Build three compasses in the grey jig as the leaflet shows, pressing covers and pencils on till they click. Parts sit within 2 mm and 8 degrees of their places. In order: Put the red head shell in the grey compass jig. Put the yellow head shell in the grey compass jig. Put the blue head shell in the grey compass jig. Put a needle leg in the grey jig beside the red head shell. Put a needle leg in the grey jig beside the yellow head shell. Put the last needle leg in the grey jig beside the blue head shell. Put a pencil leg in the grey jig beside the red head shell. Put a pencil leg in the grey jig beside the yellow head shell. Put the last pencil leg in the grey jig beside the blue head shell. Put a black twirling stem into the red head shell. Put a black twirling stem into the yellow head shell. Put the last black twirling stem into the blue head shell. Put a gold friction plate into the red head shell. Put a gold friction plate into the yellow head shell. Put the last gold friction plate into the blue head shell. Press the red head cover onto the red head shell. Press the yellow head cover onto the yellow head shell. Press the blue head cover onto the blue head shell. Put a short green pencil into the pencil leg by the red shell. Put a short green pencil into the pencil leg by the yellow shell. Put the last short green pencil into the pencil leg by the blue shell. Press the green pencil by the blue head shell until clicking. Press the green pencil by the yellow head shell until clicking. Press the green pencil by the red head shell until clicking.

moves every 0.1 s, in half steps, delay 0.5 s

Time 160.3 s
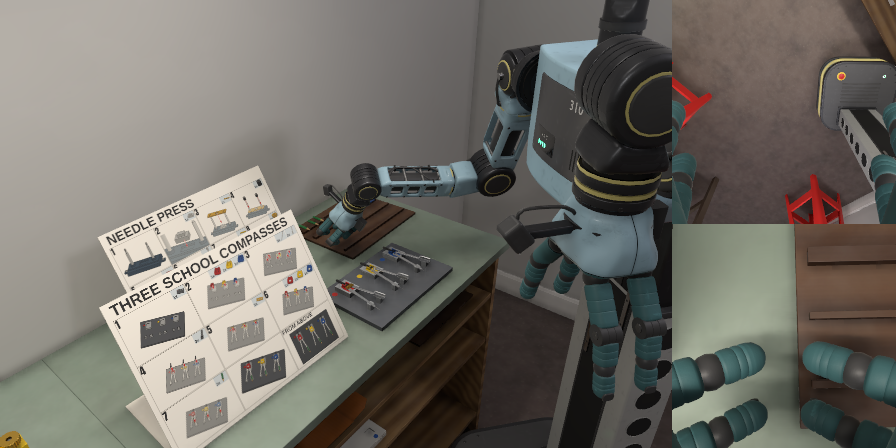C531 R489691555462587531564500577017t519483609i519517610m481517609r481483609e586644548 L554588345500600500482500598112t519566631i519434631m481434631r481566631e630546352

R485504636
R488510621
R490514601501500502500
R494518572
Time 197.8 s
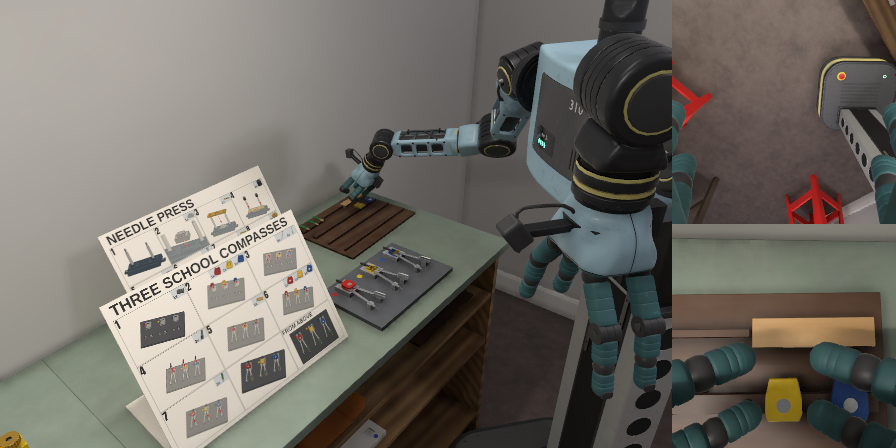C531 R503694616461587532563500577026t519479609i519521609m481521609r481480609e594631571 L554588345500600500482500598112t519566631i519434631m481434631r481566631e629546352

R501526502
R500524500
R500518500
R503512500
R503506500
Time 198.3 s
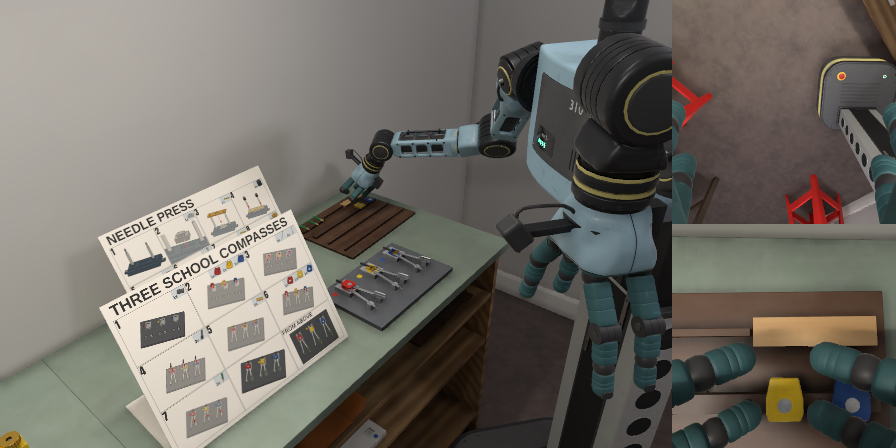C531 R503695616461587532563500577026t519479609i519521609m481521609r481480609e594631571 L554588345500600500482500598112t519566631i519434631m481434631r481566631e629546352

hold
hold
Rt500505500i500495500m500495500r500505500
hold
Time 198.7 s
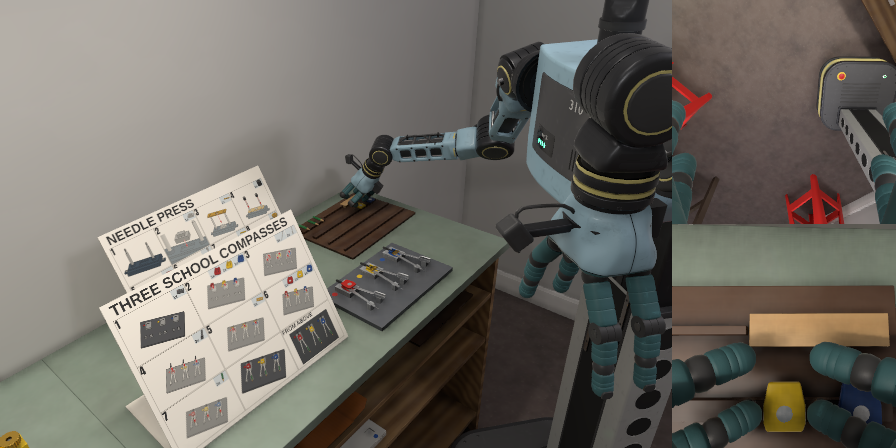C531 R503699616461587531563500578026t519479609i519521609m481521609r481480609e593632570 L554588345500600500482500598112t519566631i519434631m481434631r481566631e629546352

Rt500505500i500495500m500495500r500505500
Rt500505500i500495500m500495500r500505500
Rt500505500i500495500m500495500r500505500
Rt500505500i500495500m500495500r500505500
Rt500505500i500495500m500499499r500501499
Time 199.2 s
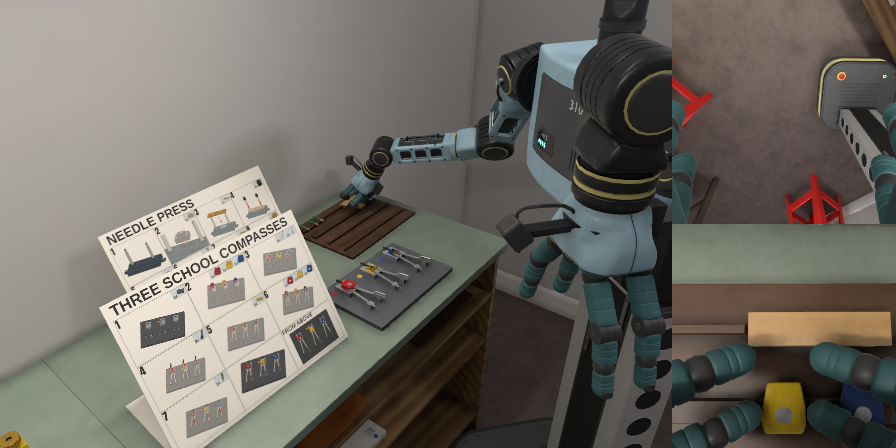C531 R503699616461587531563500578024t519480609i519520609m481520609r481480609e592632570 L554588345500600500482500598112t519566631i519434631m481434631r481566631e629546352

Rt500505500i500495500
Rt500505500i500495500
Rt500505500i500495500
Rt500500499i500499499m500497498r500503498
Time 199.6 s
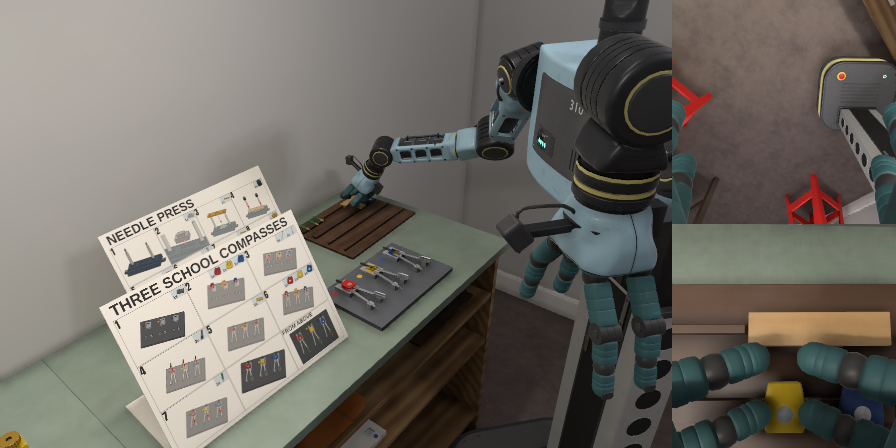C531 R503699616461587531563500578011t519486609i519514609m481516610r481485610e592632570 L554588345500600500482500598112t519566631i519434631m481434631r481566631e629546352

Rt500501498i500498497m500495497r500505497
Rt500500498i500499498m500496498r500504498
R500494500i500498498m500495497r500505497
R500488500i500500499m500496498r500504498
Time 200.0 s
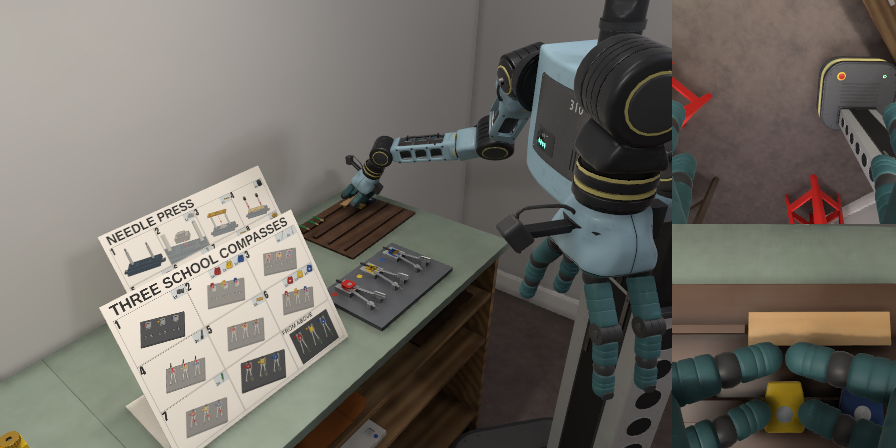C531 R503699616461587531563500578000t519492609i519508609m481516610r481485610e592632570 L554588345500600500482500598112t519566631i519434631m481434631r481566631e629546352

R502478499
R502472496
R503470487i500499500
R505474481t500501499i500498499m500494497r500506497
R505482483
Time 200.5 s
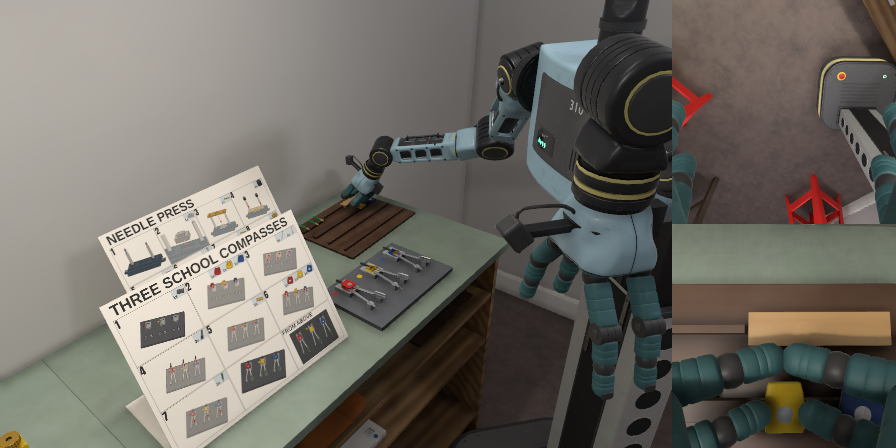C531 R503699616461587531563500578000t519493608i519507608m481516610r481485610e592632570 L554588345500600500482500598112t519566631i519434631m481434631r481566631e629546352

R504490489
Rt500500501i500499500m500496498r500504498
hold
hold
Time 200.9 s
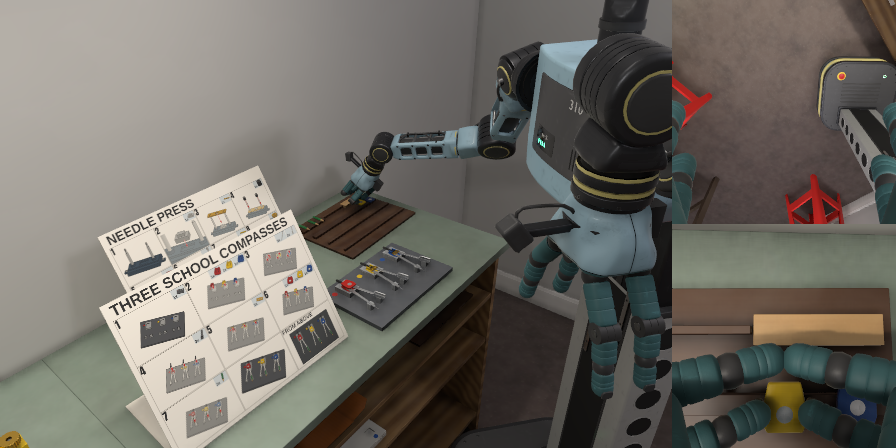C531 R503695616461587531563500578000t519493608i519507608m481516610r481485610e594632570 L554588345500600500482500598112t519566631i519434631m481434631r481566631e629546352

R501492489t500500499
R503486475t500501498i500498498m500494496r500506496
R505484447e522506492
R508486421e527512483
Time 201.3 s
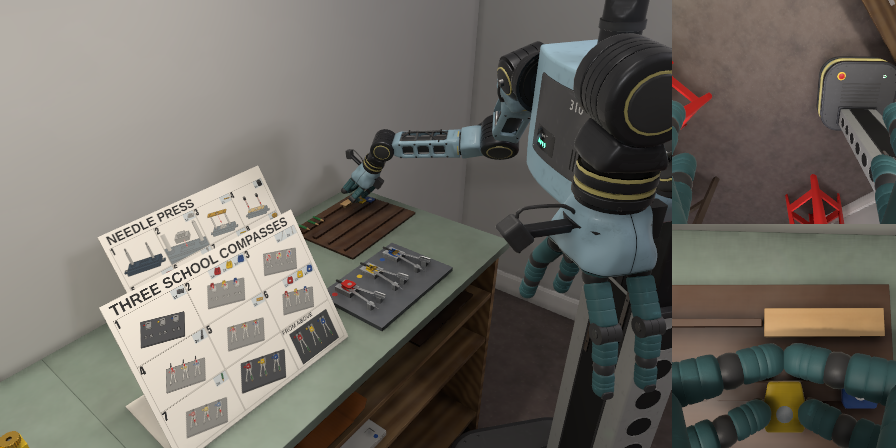C531 R503693614461587531563500578000t519493609i519507608m481516610r481485610e595632570 L554588345500600500482500598112t519566631i519434631m481434631r481566631e629546352

R509490394500502500500t500500501i500500499m500496498r500504498e530518473
R509492379i500500501e528524462
R510496370i500500501e524526457
R512498366t500501499i500499499m500495497r500505497e522526454
R511500365i500498498m500494497e515526452
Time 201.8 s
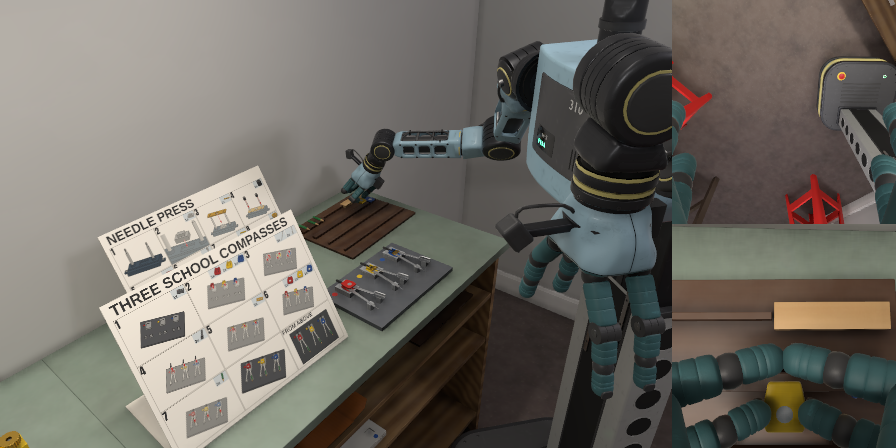C531 R503692610461587531563500578000t519493608i519506608m481516610r481485610e597632569 L554588345500600500482500598112t519566631i519434631m481434631r481566631e629546352

R511500365e511526450
R509500366498502501500i500499500m500496498r500504498e507526448
R509498366e503526446
R511498365e499524444
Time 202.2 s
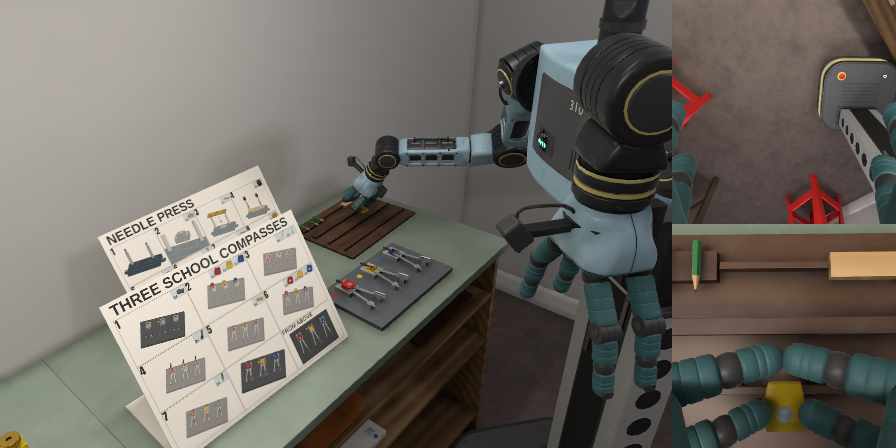C531 R505690592461587532563500577000t519493609i519507608m481516610r481485610e601636564 L554588345500600500482500598112t519566631i519434631m481434631r481566631e629546352

R512500366e494524443
R512502369499502498500i500500499e493522441
R510502376e489520442
R508504390e490516446
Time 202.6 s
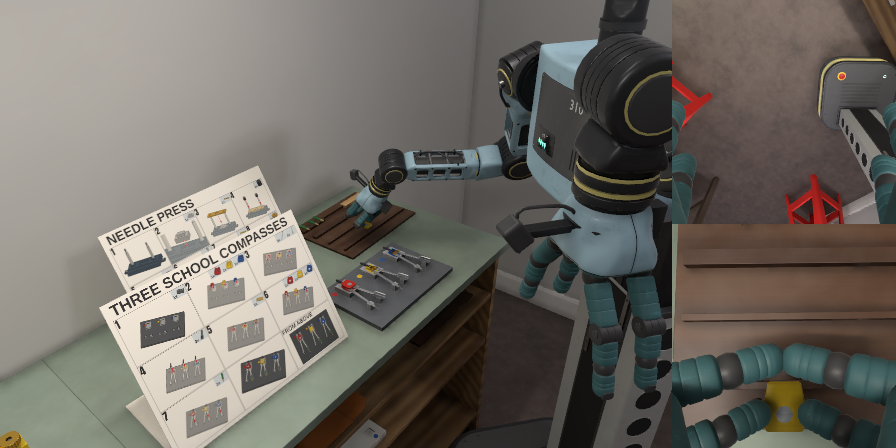C531 R506690570461586532564500577000t519493608i519507608m481515610r481485610e604640556 L554588345500600500482500598112t519566631i519434631m481434631r481566631e629546352

R507506407i500498499m500495497r500505497e492512455
R507510432
R505512455
R504512476i500499500m500496497r500504497
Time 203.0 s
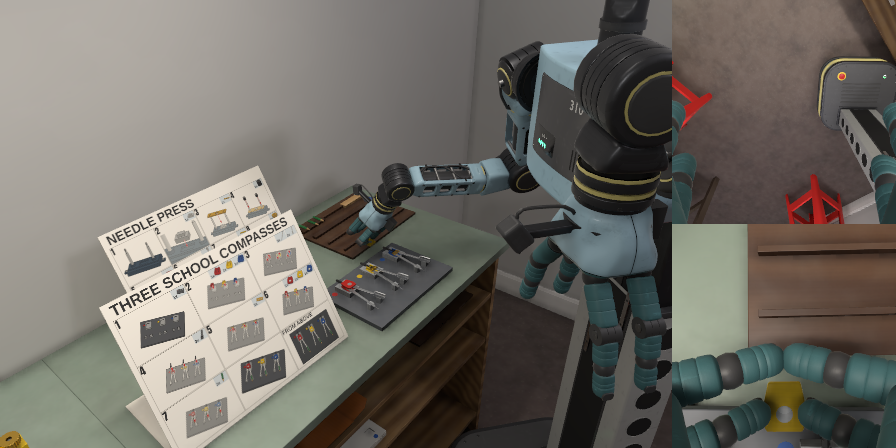C531 R508690549462586533564500577000t519493608i519507608m481515610r481485610e604644547 L554588345500600500482500598112t519566631i519434631m481434631r481566631e629546352

R502510490m500496498r500504498
hold
R501504502
R501502502
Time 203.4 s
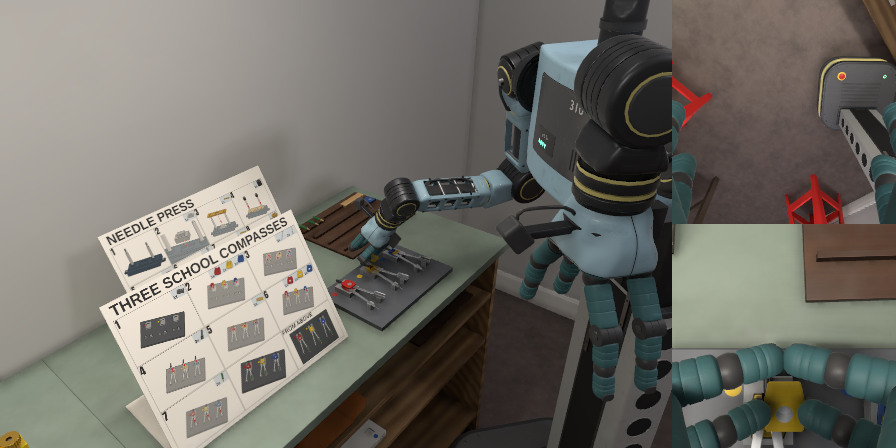C531 R509691533462587533565500576000t519493608i519507608m481515610r481485610e602646539 L554588345500600500482500598112t519566631i519434631m481434631r481566631e629546352

hold
hold
hold
hold
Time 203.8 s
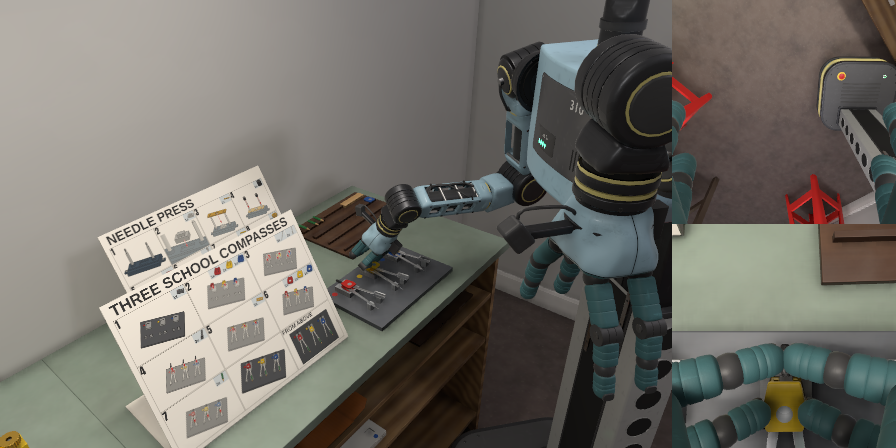C531 R509693529462587533565500576000t519493608i519507608m481515610r481485610e602646538 L554588345500600500482500598112t519566631i519434631m481434631r481566631e629546352

hold
R501500504
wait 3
R503500503
R503502503
R503504503
R503506503
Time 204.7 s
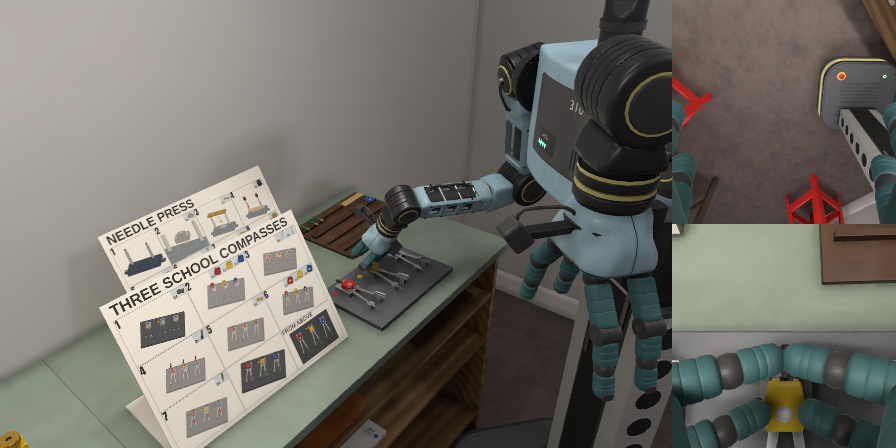C531 R509693530462587532565500576000t519493608i519507608m481515610r481485610e602646538 L554588345500600500482500598112t519566631i519434631m481434631r481566631e629546352

R503508503
R501510502
R501512502
R501516502
R501522504
R501526504m500496498
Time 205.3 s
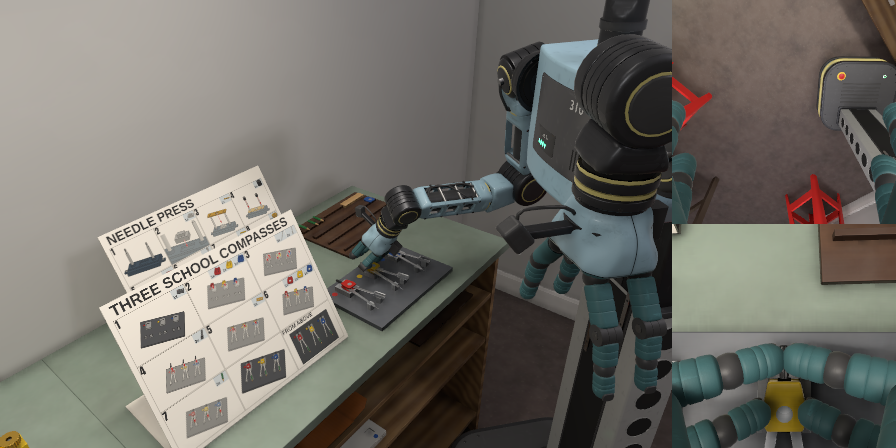C531 R509694530462587532565500576000t519493608i519507608m481515610r481485610e602646538 L554588345500600500482500598112t519566631i519434631m481434631r481566631e629546352

R501526504
R501526504r500504499
hold
hold
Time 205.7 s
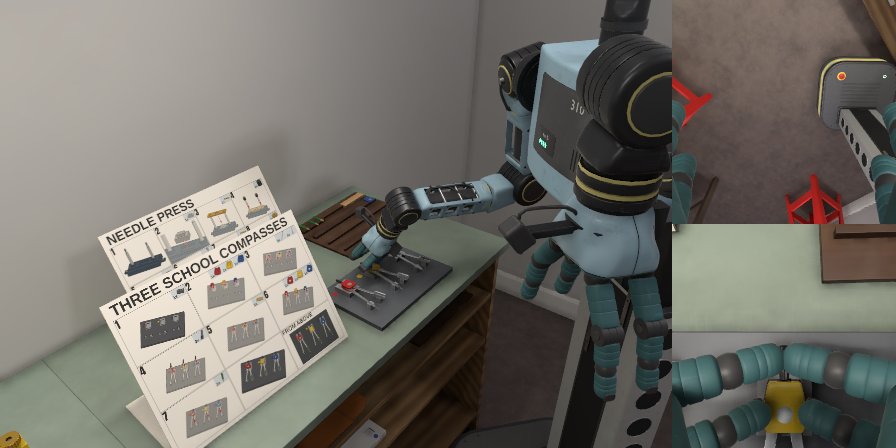C531 R509695530462587532565500576000t519493608i519507608m481516609r481485609e602646537 L555588345500600500482500598112t519566631i519434631m481434631r481566631e629546352

R503516503
R503506500
R503498500
R503494500503500503500i500500499
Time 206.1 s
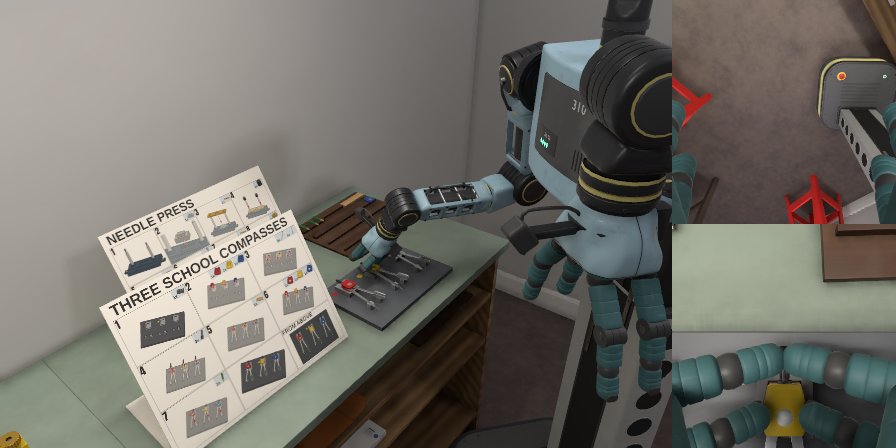C531 R509696530462587532565500576000t519493608i519507608m481516607r481484607e602646537 L555588344500600500482500598112t519566631i519434631m481434631r481566631e629545352

R503494500t500497501i500503500m500498500r500502500
Rt500491501i500509501m500502500r500498500
Rt500487501i500513501m500505500r500495500
hold
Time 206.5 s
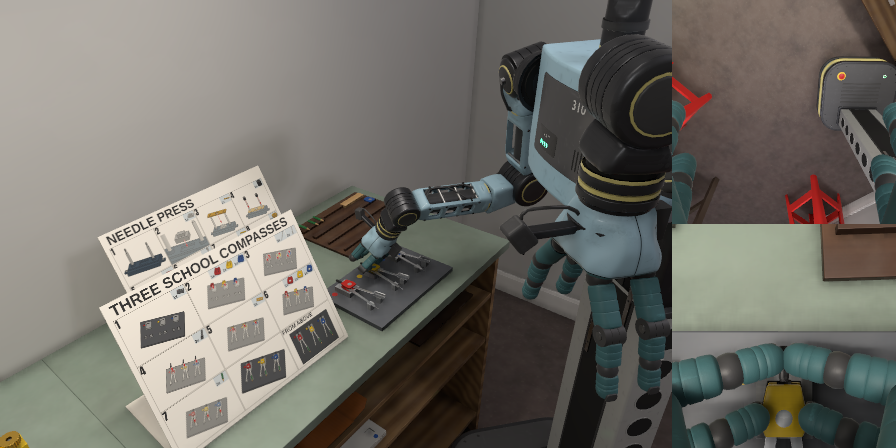C531 R509696530463587531565500576000t519493608i519507608m481516607r481484607e602647537 L555588345500600500482500598112t519566631i519434631m481434631r481566631e629546352

hold
hold
hold
hold
